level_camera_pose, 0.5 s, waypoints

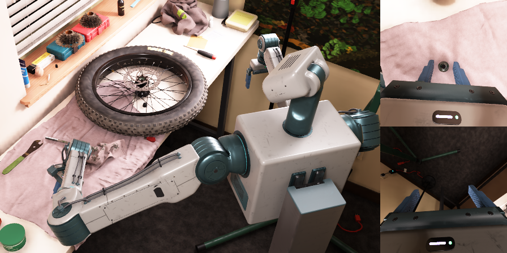R 377 1351 1693, 0 100 0, -96 0 -29, 110. L -377 1417 1080, -35 88 -32, -67 0 74, 42. Camera 1435, 4 69 72, 100 -5 0
R594838673500600500404500471110 L406854520465588468433500574042

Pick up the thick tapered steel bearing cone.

L406854520465588468433500574005
